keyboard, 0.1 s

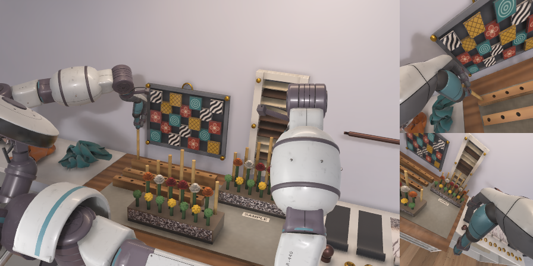R 274 490 996, 0 100 0, 36 0 93, 119, tips 21 -14 152, 30 130 154, 6 130 155. L -227 630 1616, 0 100 0, -20 0 -98, 0, tips 23 -49 152, 30 -68 151, 6 -69 148. Base. Camera 860, 2 38 93, 100 -5 0

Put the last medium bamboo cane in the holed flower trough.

L> r19
